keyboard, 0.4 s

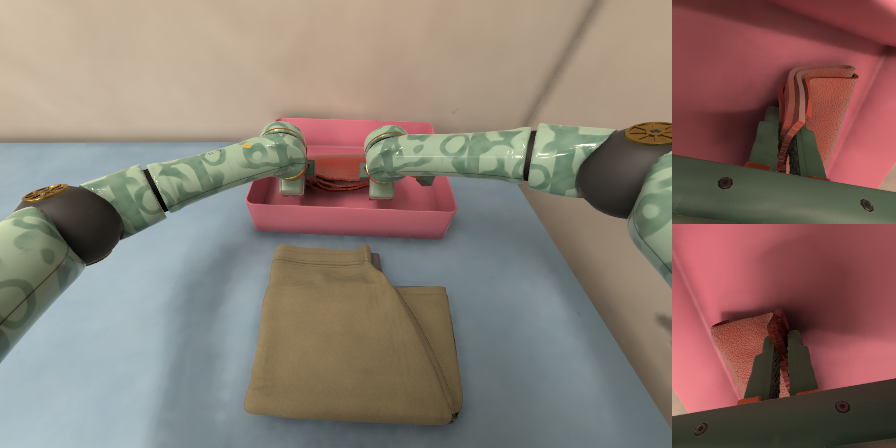R 99 450 507, 5 81 58, -3 59 -81, 9. L -86 450 518, 2 81 58, 4 -58 81, 11. Base. Head 0 50. Camera 486, 0 77 64, 100 0 0

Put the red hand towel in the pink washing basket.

R> x4 L> f1 s1 x5
